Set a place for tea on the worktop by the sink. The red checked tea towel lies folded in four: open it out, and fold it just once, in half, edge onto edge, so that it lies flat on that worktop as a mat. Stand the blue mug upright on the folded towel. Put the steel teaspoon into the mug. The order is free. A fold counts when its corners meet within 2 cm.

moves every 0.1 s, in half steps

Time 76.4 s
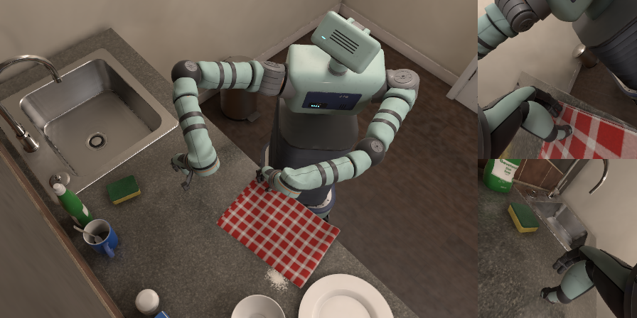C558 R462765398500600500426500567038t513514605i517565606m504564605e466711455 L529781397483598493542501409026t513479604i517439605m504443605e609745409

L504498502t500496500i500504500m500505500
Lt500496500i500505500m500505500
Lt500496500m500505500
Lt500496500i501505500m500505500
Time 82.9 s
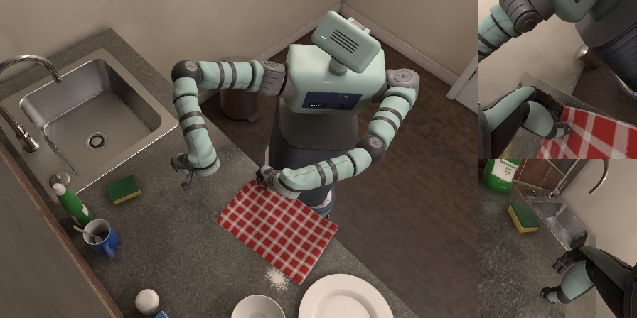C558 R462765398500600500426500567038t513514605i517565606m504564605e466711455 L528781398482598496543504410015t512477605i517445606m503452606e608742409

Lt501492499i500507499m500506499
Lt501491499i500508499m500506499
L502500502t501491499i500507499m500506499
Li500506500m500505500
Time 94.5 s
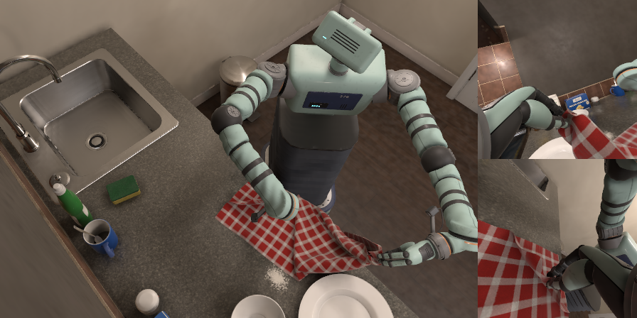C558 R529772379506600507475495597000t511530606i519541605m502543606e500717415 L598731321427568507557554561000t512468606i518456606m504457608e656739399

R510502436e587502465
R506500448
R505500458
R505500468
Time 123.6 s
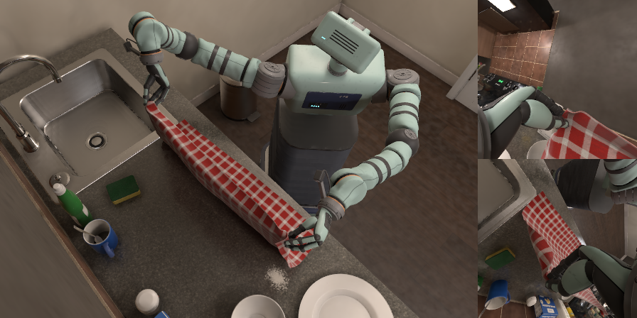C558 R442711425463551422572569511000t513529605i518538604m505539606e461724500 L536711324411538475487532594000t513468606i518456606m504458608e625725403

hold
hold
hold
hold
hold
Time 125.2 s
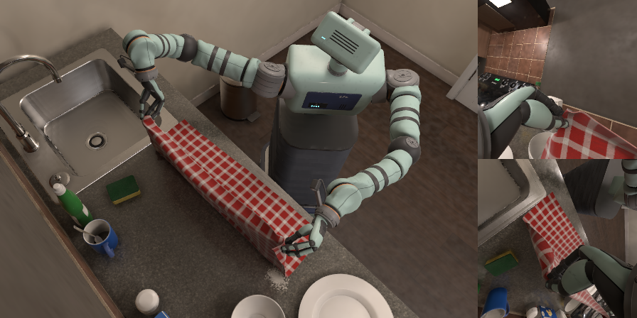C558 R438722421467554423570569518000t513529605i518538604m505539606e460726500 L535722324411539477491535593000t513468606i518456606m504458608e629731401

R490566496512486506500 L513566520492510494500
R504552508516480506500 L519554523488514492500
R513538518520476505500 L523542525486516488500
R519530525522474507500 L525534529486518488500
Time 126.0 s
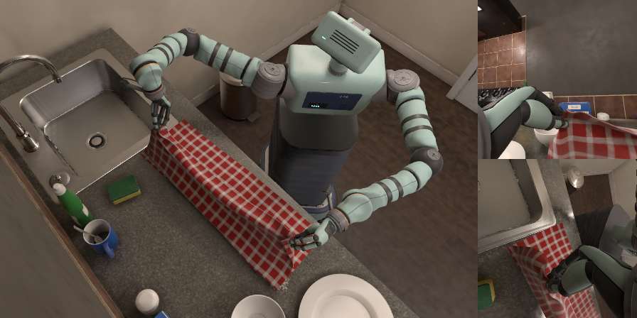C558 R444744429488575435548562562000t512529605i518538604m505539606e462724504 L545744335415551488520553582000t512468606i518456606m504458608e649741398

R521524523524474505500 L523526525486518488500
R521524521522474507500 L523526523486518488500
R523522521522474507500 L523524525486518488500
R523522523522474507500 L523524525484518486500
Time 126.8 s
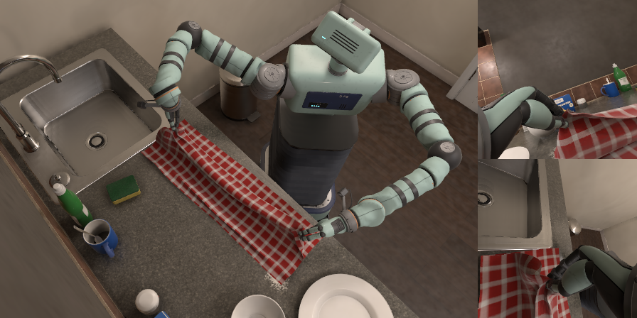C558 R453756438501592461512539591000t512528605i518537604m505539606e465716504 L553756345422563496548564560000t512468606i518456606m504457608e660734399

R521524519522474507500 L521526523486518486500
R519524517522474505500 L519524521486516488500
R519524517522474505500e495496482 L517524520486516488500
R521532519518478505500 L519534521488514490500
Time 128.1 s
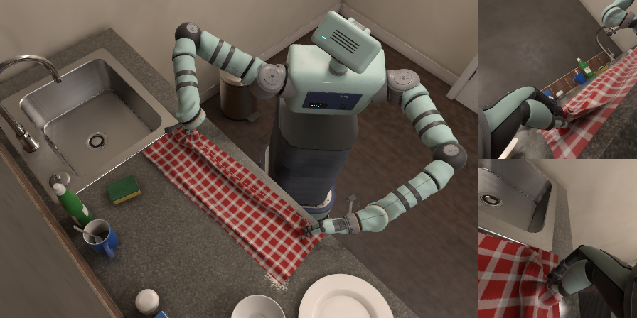C558 R461775447501599489477510597000t512528605i518537604m505539606e464715500 L562777354433574499570563534000t512468606i518456606m504457608e665737400

hold
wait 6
R498482498494506498500 L498480498502496504500
R494464494490512496500 L494460492506490508500
R490450492484518496500 L490442488510486510500
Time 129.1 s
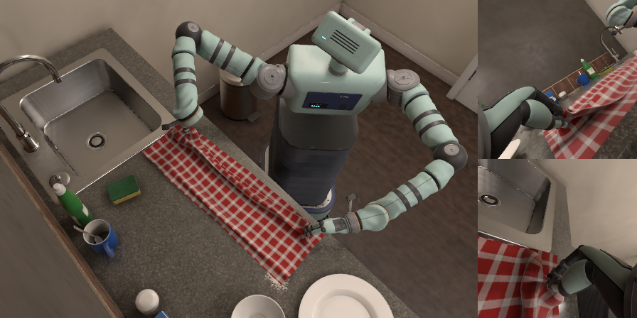C558 R460771446502599486482515597000t512528605i518537604m505539606e465714502 L561773353431573498566564538000t512468606i518456606m504457608e665736400

R486442488480522495500e502504510 L486432484512482512500
R481436483478526495500e500506504 L481428481512480514500
R477438479478526495500e498504498 L479430479514480514500
R479448479478526493500 L481440479514478514500
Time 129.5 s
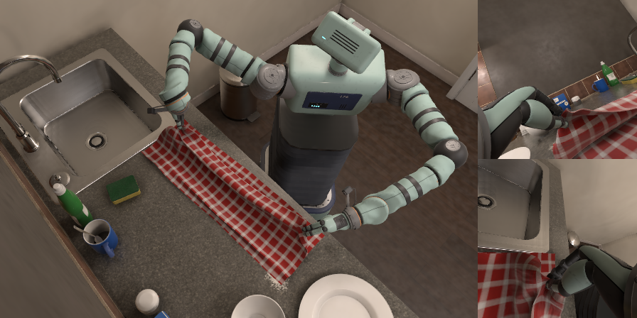C558 R456758441502595469501531595000t512528605i518538604m505539606e466715504 L556758348425566495554565554000t512468606i518456606m504457608e663732400

R481458483478528493500 L483452480512478514500
R481462483476528495500 L483458480512478516500
R481464481476528495500 L481458479514478516500
R479464479478526493500 L481460477514478516500
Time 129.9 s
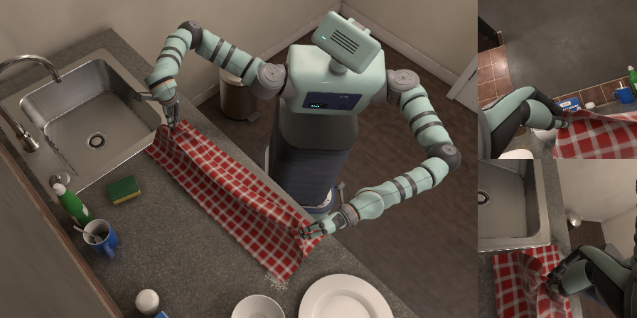C558 R452751437499589455520545587000t512528605i518538604m505539606e465717505 L552749343421560490539563567000t512468606i518456606m504457608e660737399

R477466477478526495500 L477460477514478516500
R477468475476528495500 L477462477512478514500e458522495
R477470475476528495500 L477464477512478514500
R475472475476528495500 L475468475514478516500
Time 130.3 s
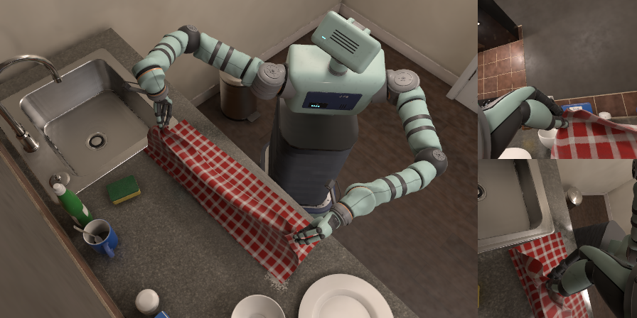C558 R445743430491579439542558570000t512528605i518538604m505539606e463720503 L546740337417552482518557580000t512468606i518456606m504457608e651742398

R473474471476526495500e487522480 L475472473514478516500
R471478467476526493500 L473474471512478514500
R471480467476528493500 L471478469512478514500
R469482467478528495500 L469480469514478514500
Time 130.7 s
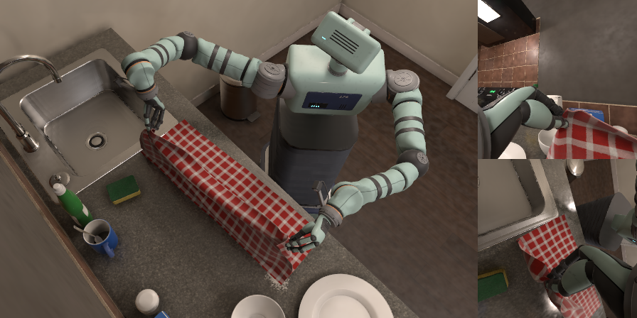C558 R438739422481568429558566548000t512528605i518538604m505539606e461724500 L539735329415546474499548588000t512468606i518456606m504457608e638745398

R469484467478526495500 L469482471512478514500
R473486471478524495500 L473484475512478514500
R477490475480524497500 L477488477510480512500
R481498477482520497500 L479496481508484510500
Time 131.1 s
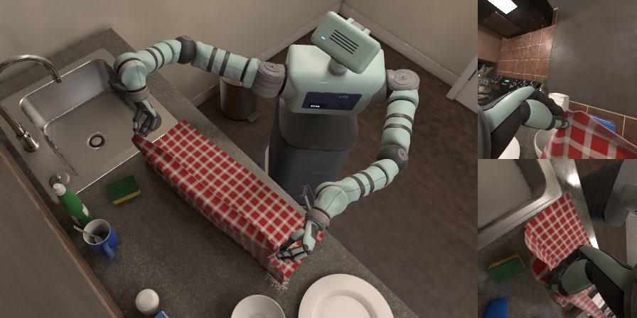C558 R431736414470557424568569525000t513528605i518538604m505539606e460726497 L533732322416541465481538590000t512468606i518456606m504457608e623743402

R483506480484516496500 L484502484508486510500
R488514484488514498500 L488512488506490508500
R492518490492510498500 L494516494504492506500
R498510496 L500510500
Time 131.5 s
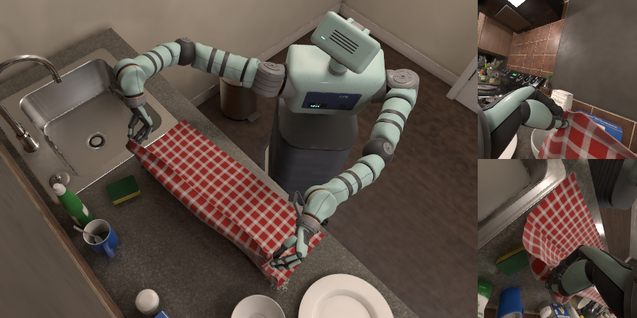C558 R427740410463551422571569511000t513528605i518538604m505539606e459729498 L529735318416538461472532591000t513468606i518456606m504457608e613741406

L504500504500498500500
L504496506
hold
hold
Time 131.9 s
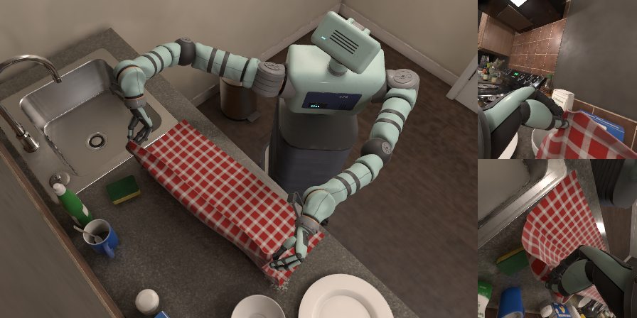C558 R427740410463550422571569511000t513528605i518538604m505539606e459729498 L529736318417538460471532590000t513468606i518456606m504457608e612741406

hold
hold
R502496502 L506496506
hold
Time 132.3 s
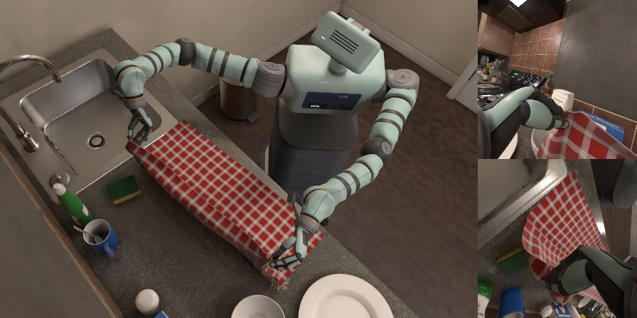C558 R427740410463550422571569511000t513528605i518538604m505539606e459729498 L529736318417538460471532590000t513468606i518456606m504457608e613742406

L504496506
hold
hold
hold
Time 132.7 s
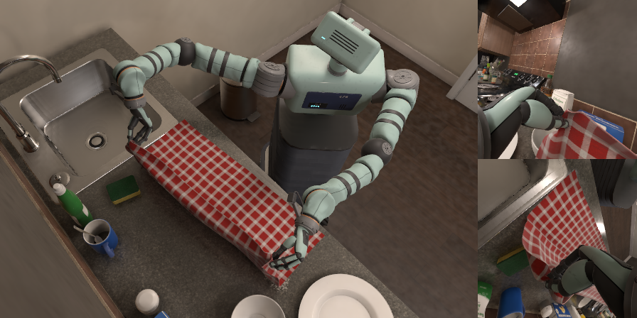C558 R427740410463550422571569511000t513528605i518538604m505539606e459729498 L529736319417538460471532590000t513468606i518456606m504457608e613742406

hold
hold
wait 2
R504494504 L504494504
R506480508e498504494 L506480506
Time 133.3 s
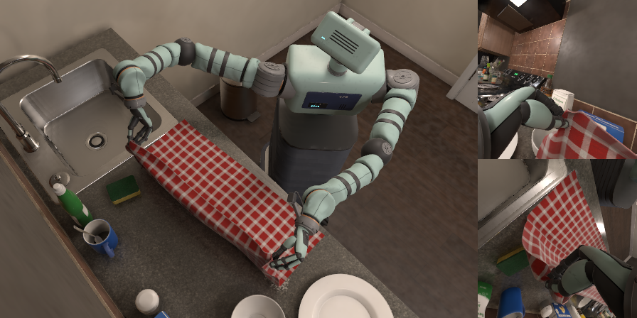C558 R427740410463550422571569511000t513528605i518538604m505539606e459729498 L529736318417538460471532590000t513468606i518456606m504457608e613741406

R510464512 L508464510
R517448518 L508450510
R521438519 L510442510
R519436519 L510438512
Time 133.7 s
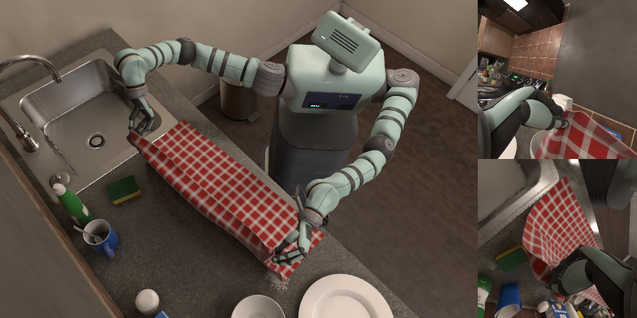C558 R429732413463550422571569511000t513528605i518538604m505539606e459727497 L530728319417538460471532590000t513468606i518456606m504457608e613736406

R519438517 L510442510
R517446518 L508448510
R512454516 L506456510
R510462512 L506464508
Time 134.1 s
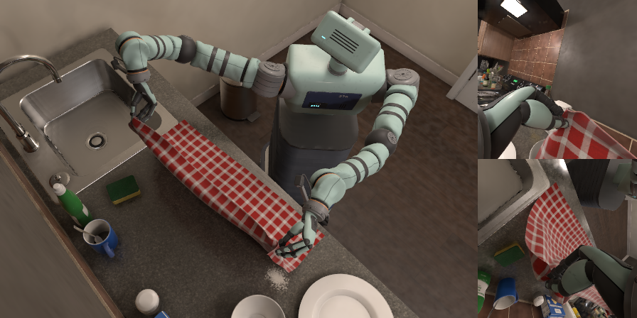C558 R433719417463550422571569511000t513528605i518538604m505539606e460724496 L531715321417538460471532590000t513468606i518456606m504457608e612730408

R510470510498502500500 L506472508
R508482506 L506484506
L506492506
R502496502
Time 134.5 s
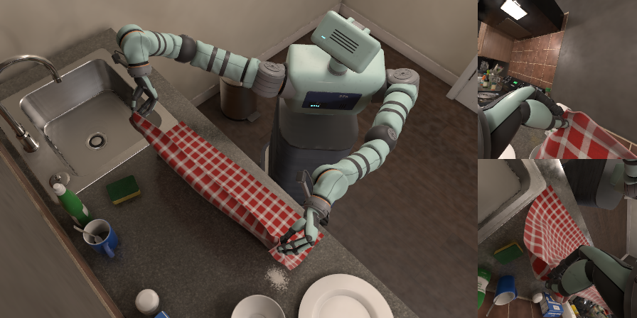C558 R434715418462550422571569510000t513528605i518538604m505539606e460723495 L531712321417538460471532590000t513468606i518456606m504457608e612728408

hold
hold
hold
R502494504
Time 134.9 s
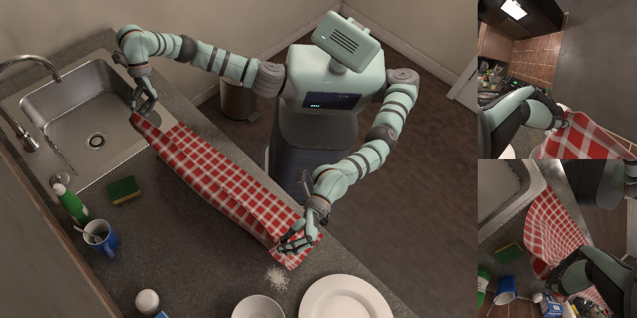C558 R434715417462550422571569510000t513528605i518538604m505539606e460723495 L531712321417538460471532590000t513468606i518456606m504457608e612728408

hold
hold
hold
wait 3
R502498502 L504502504
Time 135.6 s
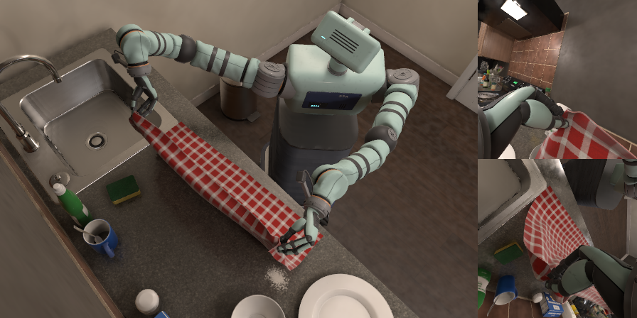C558 R433715418462550422571569510000t513528605i518538604m505539606e460723495 L531712321417538460471532590000t513468606i518456606m504457608e612728408

R496514496502498500500 L504516504
R490534488502496502500e496512494 L502534502
R483552480504496502500 L498552498498502500500
R479566477504494502500 L496564496e504532494
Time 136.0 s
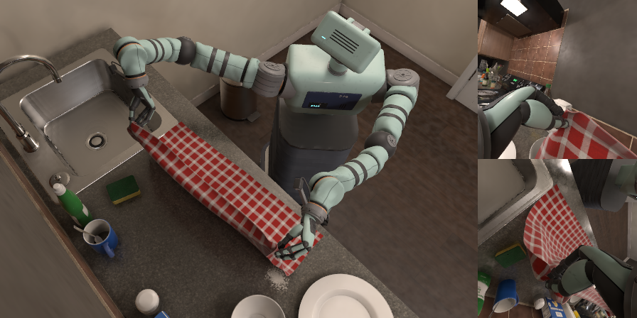C558 R430725414464552422571570514000t513528605i518538604m505539606e459725495 L530722320416538460472532590000t513468606i518456606m504457608e613733407

R479572479504494502500 L500570500498502498500
R486568486506492502500 L506570506498504496500
R502552504514484504500 L518554515492514492500
R517534520520476507500 L529538527486522486500
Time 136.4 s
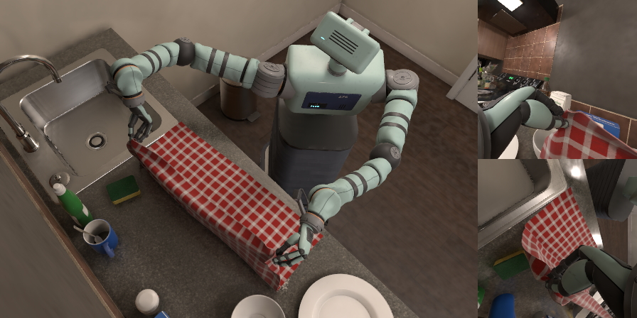C558 R428739411469556423568569523000t513528605i518538604m505539606e459726495 L531735321416539463477536590000t512468606i518456606m504457608e620743403

R527522529522474507500 L535530535482526485500
R531520535524472507500 L537528539481528483500
R531522537524472507500 L537526541481528483500
R529522535524472507500 L535526541483528482500
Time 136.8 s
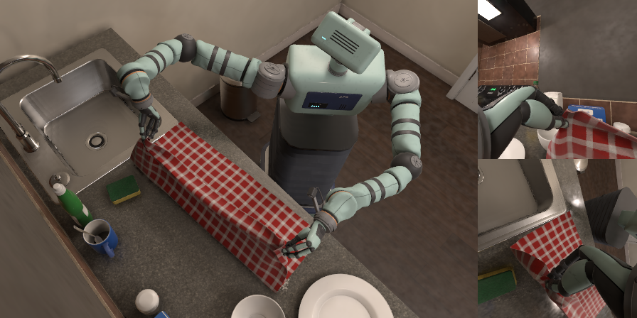C558 R435746419483569430555566552000t512528605i518538604m505539606e460724498 L539743330415547475503552586000t512468606i518456606m504457608e637750399

R527522533524472507500 L531526535484526484500
R525520527524472507500 L529524531484524484500
R523518525524472505500e500492490 L529522529486524484500
R523516523524472505500 L527520527488522486500
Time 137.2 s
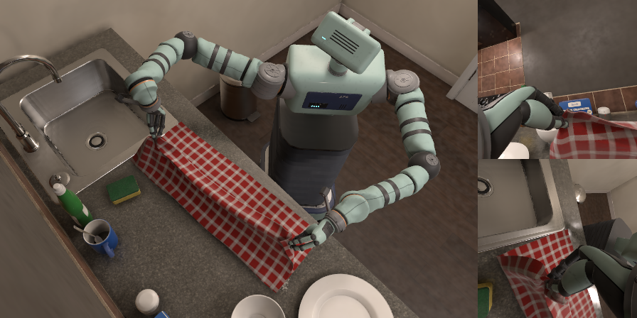C558 R440751426493581441538557573000t512528605i518538604m505539606e461722498 L545750336417554484524560577000t512468606i518456606m504457608e650747398

R523518521524472507500 L525520527486522486500
R521518523524472507500 L525522527486522486500
R521518523524472507500 L525522527486522486500
R523518523524474507500 L523522525486522486500
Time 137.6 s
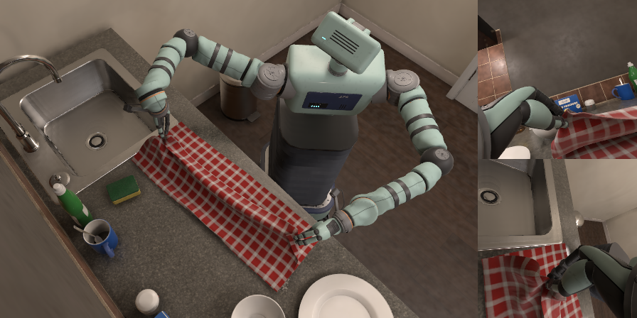C558 R445756431500590457517543589000t512528605i518538604m505539606e462719497 L550756342421561490542564564000t512468606i518456606m504457608e657741398

R523518521522474507500 L523522525486520486500
R521520519522472507500 L523522525488520486500
R519520519524472507500 L521522523488522486500
R519520517524474505500 L521524523486522486500
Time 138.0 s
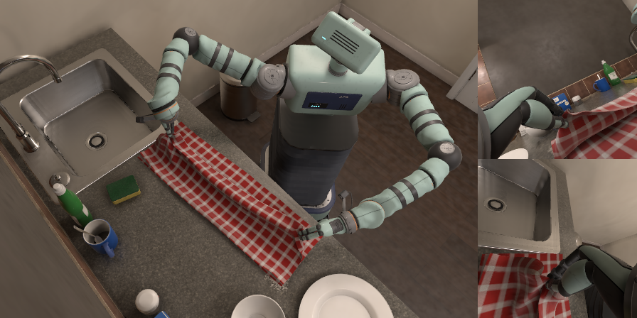C558 R449761435502596471498529596000t512528605i518537604m505539606e463716496 L554761346426567495555565552000t512468606i518456606m504457608e660734399

R523528519520476505500 L521534525488518486500
R525538523516480506500 L523542525492514490500
R521538523512484504500 L521544523492512492500
R517536520510488502500 L517542520494510494500
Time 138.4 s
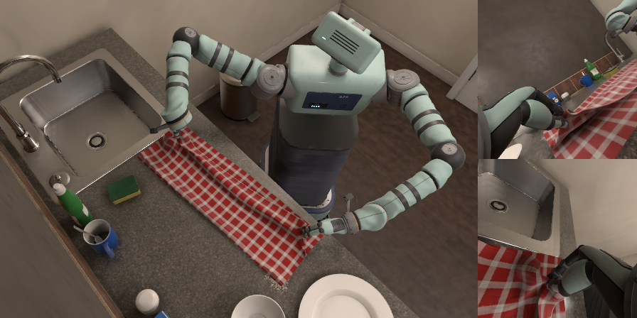C558 R454770440502599486481514597000t512528605i518537604m505539606e463715496 L559772352431573498567564538000t512468606i518456606m504457608e663735400

R512528514508492502500 L512532514496508494500
R510520510506494502500 L508524510496506496500
R506510506 L504510506
R504500504500498500500 L502500504
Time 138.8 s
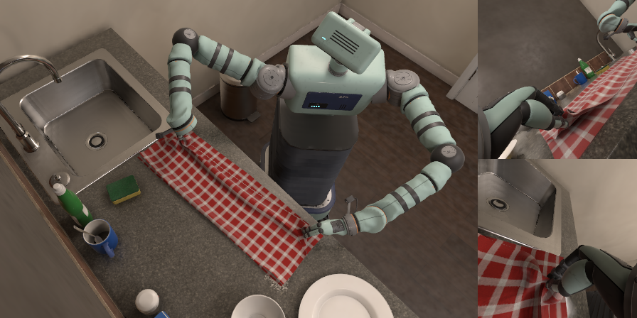C558 R455775441501599489477511597000t512528605i518537604m505539606e463715495 L560777353433574498569564534000t512468606i518456606m504457608e664738400

hold
hold
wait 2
R502498500 L502496500
L500496500
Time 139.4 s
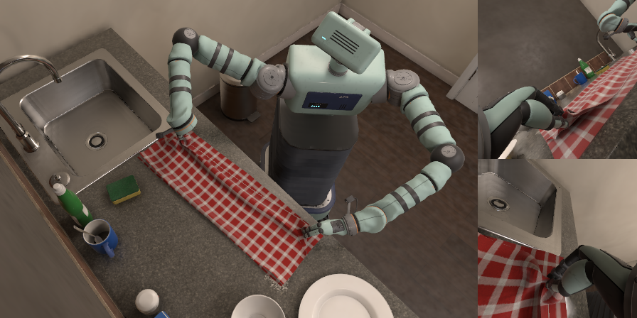C558 R455775441501599489477511597000t512528605i518537604m505539606e463715495 L560777353433574499569563535000t512468606i518456606m504457608e663738400

hold
R500496502
L502496502
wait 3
R504498504 L506498506
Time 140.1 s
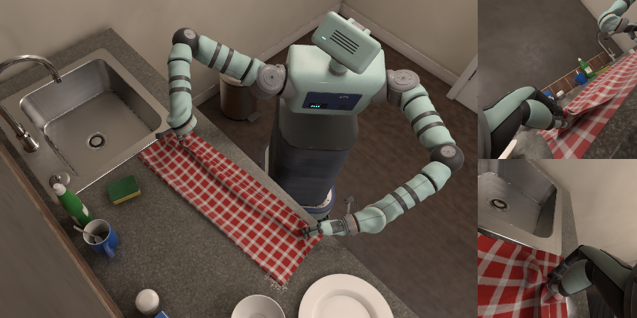C558 R455775441501599489477511597000t512528605i518537604m505539606e463715495 L560777353433574499569563535000t512468606i518456606m504457608e663738400

R506500508 L510498512
R508498510 L512498512
R506498508 L510500510
R504498506 L506500506
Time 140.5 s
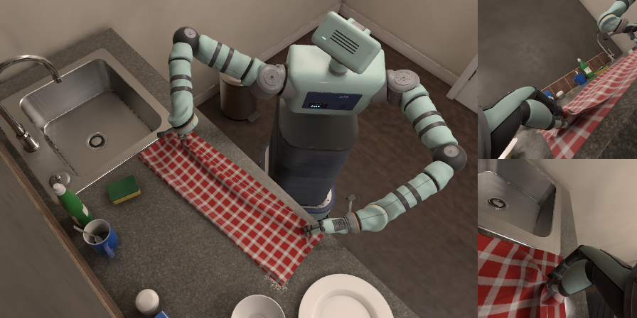C558 R456775443501599489477511597000t512528605i518537604m505539606e463715496 L562777354433574498569563535000t512468606i518456606m504457608e666738400

hold
L502496502
hold
Lt502480493
Rt501509497i499500500m499501499 Lt501488496i499504498m500503497
Rt501498499i500513502m499513501 Lt501503498i500492500m499491498
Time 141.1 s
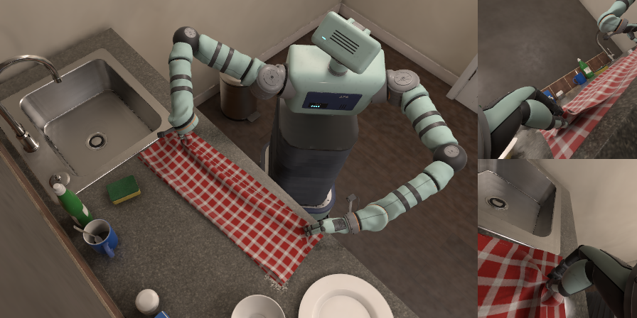C558 R456776443501599489477511597000t512528605i518538604m505539606e463715496 L562777354433574499569563535000t512468606i518456606m504457608e666738400

Rt501490500i501521502m499520500 Lt501513499i500484500m500483498
Rt501487500i500523500 Lt501516498i500483499
Rt500489500i500516499m499513499 Lt500514499m500487499
Rt500495500i500507499 Lt500507499i500495499m500494499
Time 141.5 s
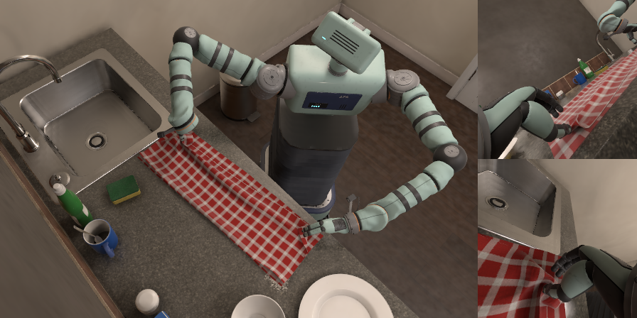C558 R456776443501599489477511597028t513519604i518560605m504558605e463715496 L562777354433574499569563535028t513481604i518440605m504441606e666738400

Ri500502500 Lt500502500i500499500m500498500
Rm500501500
hold
R502492502 L502492502
R502474502 L502476504
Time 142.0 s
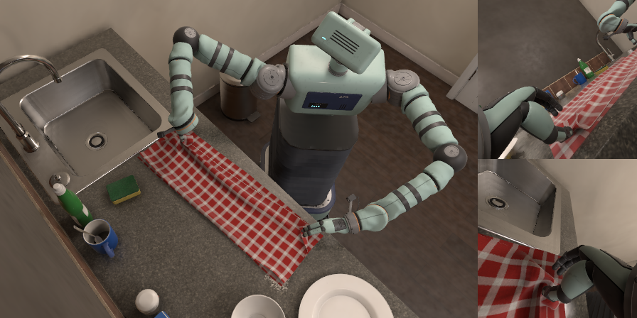C558 R456775443501599489477511597032t513517604i518562605m503561605e463715496 L562777354433574499569563535031t513483604i518439605m504439606e666738400

R502458502 L502458504500502498500
R502456504 L502456502498504490500
R502462506 L500462500498506484500
R500472504 L496472500497510476500
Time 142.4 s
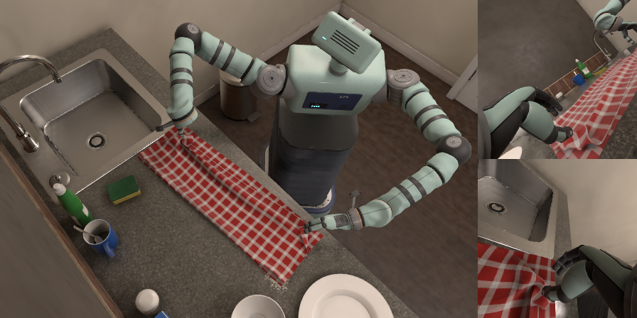C558 R456767443501599489477511597032t513517604i518562605m503561605e465712498 L562769354438578500574559532031t513483604i518439605m504439606e663726401

R500482504 L496480500495512468500
R502486504e506488496 L496484500495514466500
R502486504e506486496 L498484500495514466500
R502486504e504488496 L498484500495514464500
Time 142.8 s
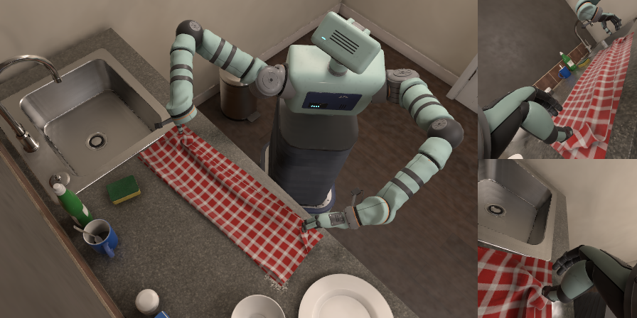C558 R456764443501599489477511597032t513517604i518562605m503561605e466710498 L562766354459591502589540521031t513483604i518439605m504439606e649711405

R502484506e504490496 L498486500495512464500
R502486506 L496488500495512468500
R502488504 L496490500495512470500e446500508
R502488504 L498490502497510474500e460508503
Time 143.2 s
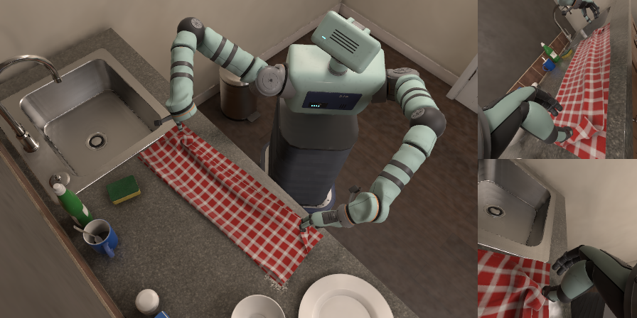C558 R456762444501599489477511597032t513517604i518562605m503561605e467708498 L561764353483599502598517511031t513483604i518439605m504439606e635706408

R502488504 L500490502497508478500e466512499
R502490504 L500492502497508482500e468512503
R502492504 L500494502498506486500e472514499
L500496504498504492500
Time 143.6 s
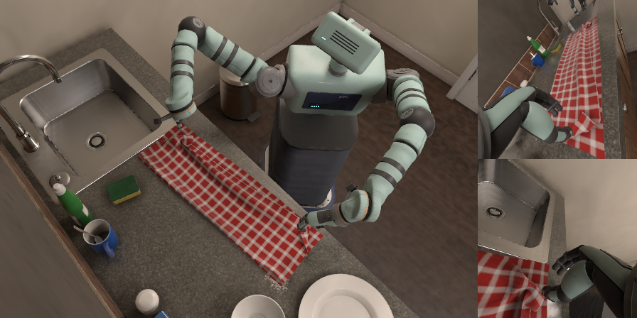C558 R456760444501599489477511597032t513517604i518562605m503561605e468707499 L561763353498600501600502505031t513483604i518439605m504439606e629707409

hold
hold
hold
Rt500497500i500503500m500504500 L486506508500506500500m500501500
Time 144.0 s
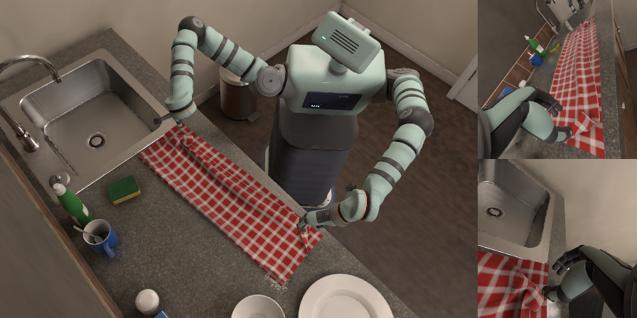C558 R456760444501599489477511597032t513517604i518562605m503561605e468707499 L561763353499600500600501504031t513483604i518439605m504439606e629707409

Rt500495500i500505500m500506500 L471518517500512500500t500495499i500503499m500502499
Rm500505500 L457526523500518500500t500499500i500502500m500501500
L449532526498520500500t500496500i500503500m500502500
L451534526498522500500t500492498i500505499m500503499
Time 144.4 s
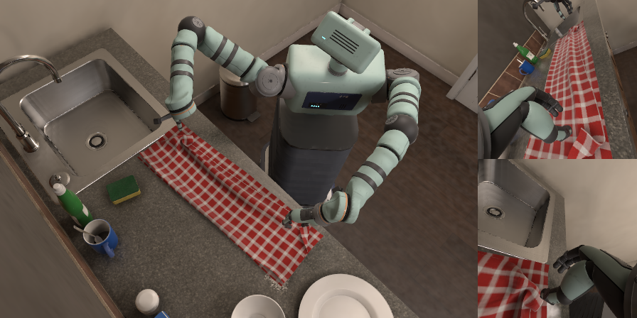C558 R455760444501599489477511597041t513513604i518566605m503566605e468707499 L550770358499600500599501490026t513480604i518441605m504441605e621714408

L459534523500520500500t500501500i500499500m499500500
L473534517500512500500m500499500
L488536510i500497501
L498532508t500503501
